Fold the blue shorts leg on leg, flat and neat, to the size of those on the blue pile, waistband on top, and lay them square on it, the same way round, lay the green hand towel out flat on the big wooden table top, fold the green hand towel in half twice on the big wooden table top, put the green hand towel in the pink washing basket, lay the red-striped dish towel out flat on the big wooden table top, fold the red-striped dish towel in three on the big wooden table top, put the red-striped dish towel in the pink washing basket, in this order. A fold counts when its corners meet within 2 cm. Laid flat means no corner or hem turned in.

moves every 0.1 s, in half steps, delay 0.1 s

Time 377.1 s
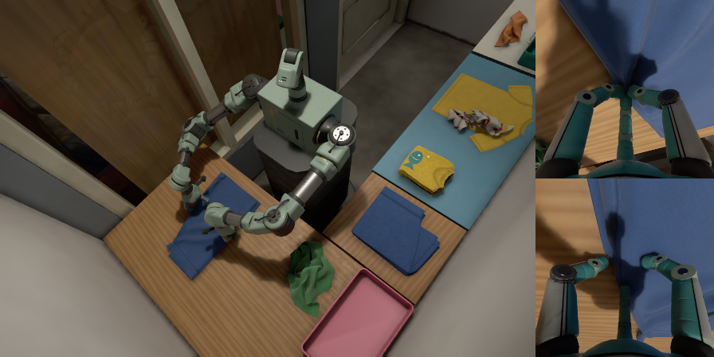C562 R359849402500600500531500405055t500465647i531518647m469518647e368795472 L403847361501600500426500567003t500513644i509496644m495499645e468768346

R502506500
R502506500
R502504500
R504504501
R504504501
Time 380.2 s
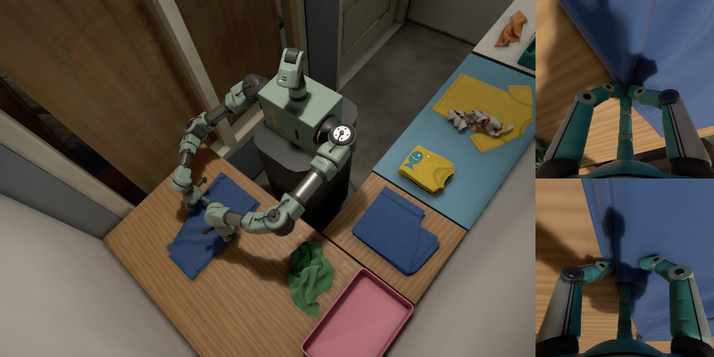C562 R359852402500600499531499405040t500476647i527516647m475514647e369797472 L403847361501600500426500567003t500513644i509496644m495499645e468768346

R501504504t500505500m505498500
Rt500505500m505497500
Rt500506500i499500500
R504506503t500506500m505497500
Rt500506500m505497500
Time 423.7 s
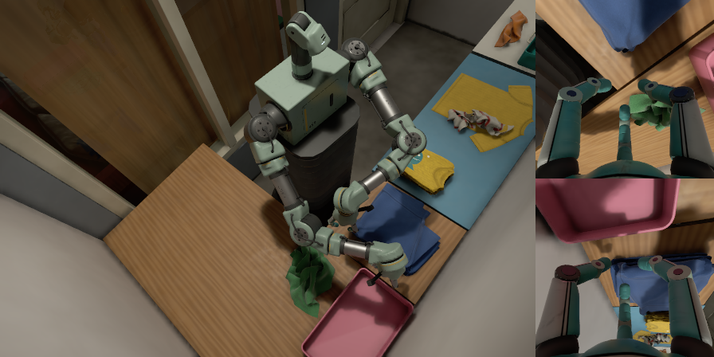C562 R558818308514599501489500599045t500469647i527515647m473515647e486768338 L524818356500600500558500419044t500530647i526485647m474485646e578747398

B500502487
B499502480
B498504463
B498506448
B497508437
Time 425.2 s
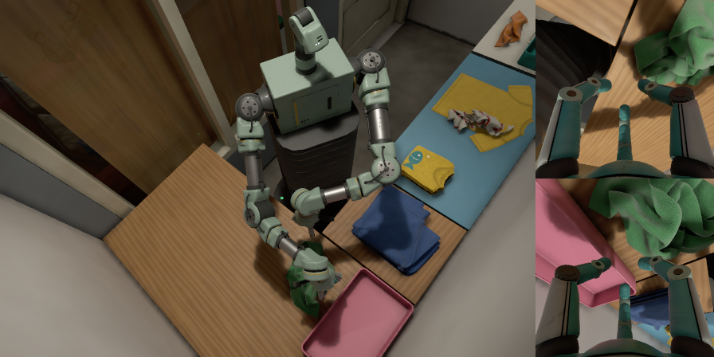C562 R501818299513599496529500596045t500469647i527515647m473515647e446768356 L489818357500600500522500403044t500530647i526485647m474485646e554747374

B501500445
B501500435
B501500428
B501500423
B501500420
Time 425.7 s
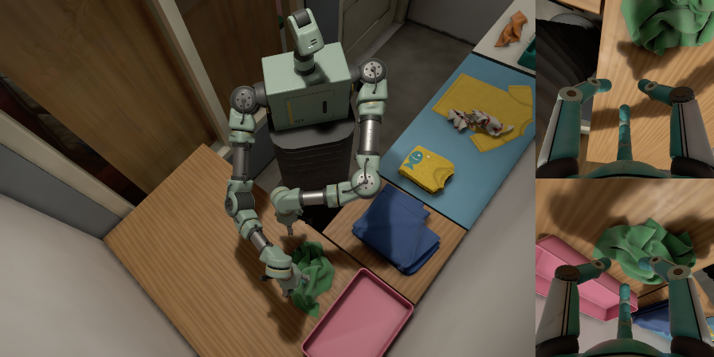C562 R466818302512599493549500587045t500469647i527515647m473515647e424768370 L467818361500600500500500400044t500530647i526485647m474485646e534747363

B501499420
B501499422
B500500427
B500500434
B501500444
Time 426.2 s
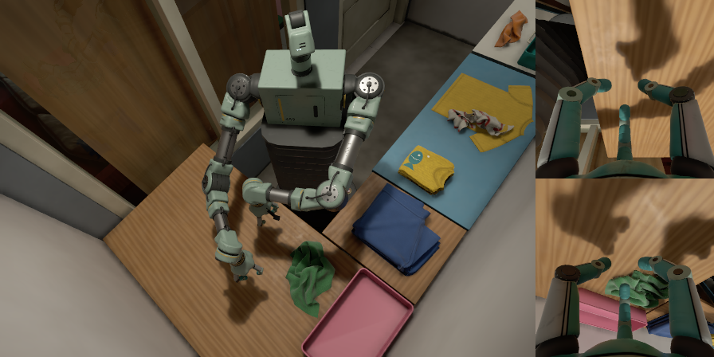C562 R425818316510599490571500570045t500469647i527515647m473515647e403768393 L442818373500600500473500404044t500530647i526485647m474485646e507747356

B501500455
B500500467
B500500480
hold
hold
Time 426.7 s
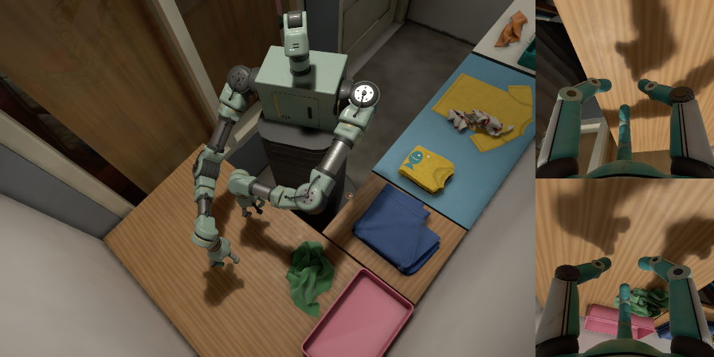C562 R408818326508599489579500561045t500469647i527515647m473515647e397768403 L432818380500600500461500408044t500530647i526485647m474485646e497747356

hold
hold
hold
hold
hold
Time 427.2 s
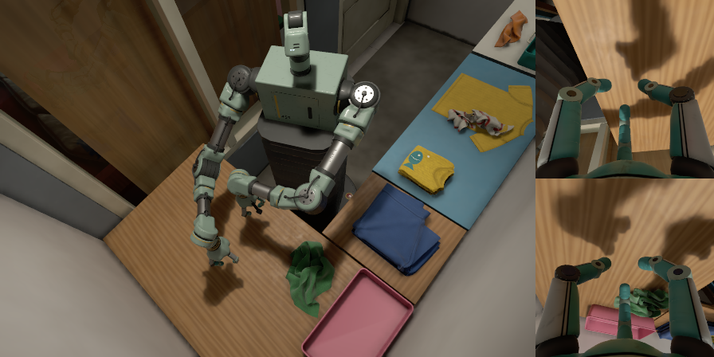C562 R408818326508599489579500561045t500469647i527515647m473515647e397768403 L432818380500600500461500408044t500530647i526485647m474485646e497747356

R504496503 L504496501
Re503502492 Le500504498
R504494503e499508492 Le501506496
Re497514491 Le499510496
Re495516491 Le499510494
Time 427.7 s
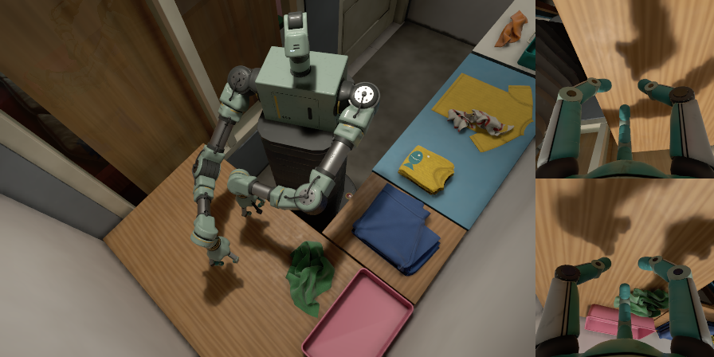C562 R408818326508599489579500561045t500469647i527515647m473515647e397770402 L432818380500600500461500408044t500530647i526485647m474485646e497748355

Re496518489 L502494502e497512493
Re494520489 Le497514491
Re494522487 Le497516491
Re492522487 Le499516492
Re492520487 Le499516492
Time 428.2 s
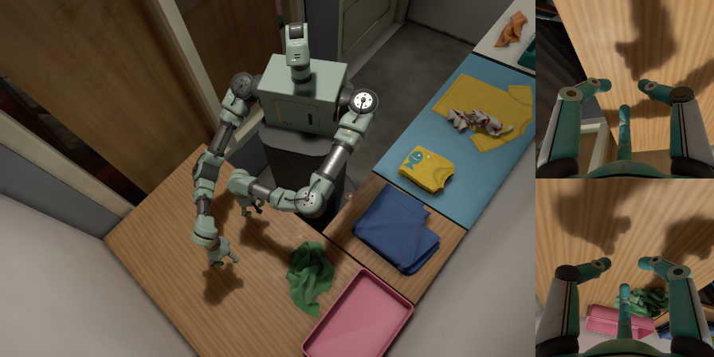C562 R408818326508599489579500561045t500469647i527515647m473515647e394775401 L432818380500600499461499408044t500530647i526485647m474485646e496751354

Re492520487 Le499516494
Re494520487 L502496500e499516494
Re494518487 Le499516494
Re494518487 Le499516496
Re494516487 Le499518496
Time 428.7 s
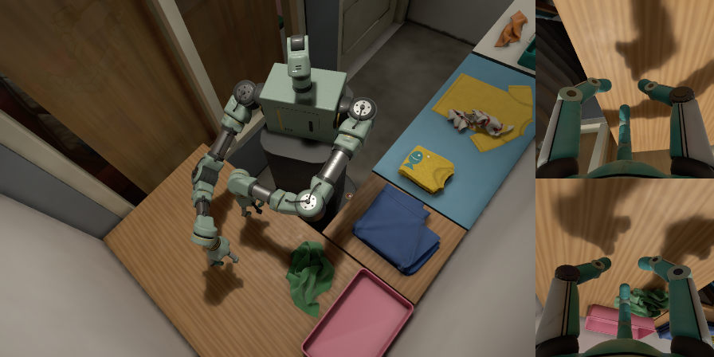C562 R408818326508599489579500561045t500469647i527515647m473515647e392778400 L432818380500600500461500408044t500530647i526485647m474485646e496754352

Re494516487 Le499516496
Re494516487 Le498518498
Re496516487 L502498500e498516498
Re498512489 Le500514498
R504498501e502508490 Le500510500
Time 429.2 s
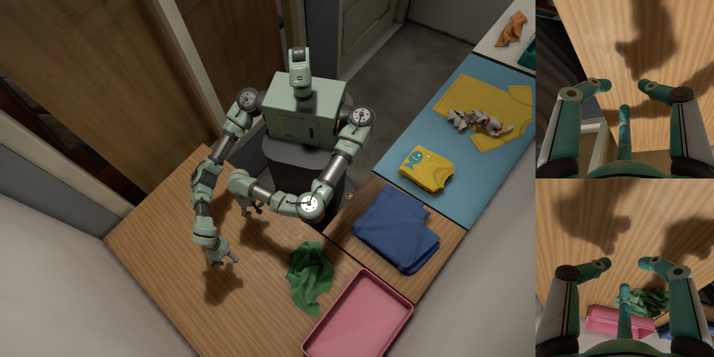C562 R408818326508599489579500561045t500469647i527515647m473515647e389783398 L432818380500600500461500408044t500530647i526485647m474485646e496758351

Re503506492 L504498503e500508500
hold
R504498503
hold
hold
hold
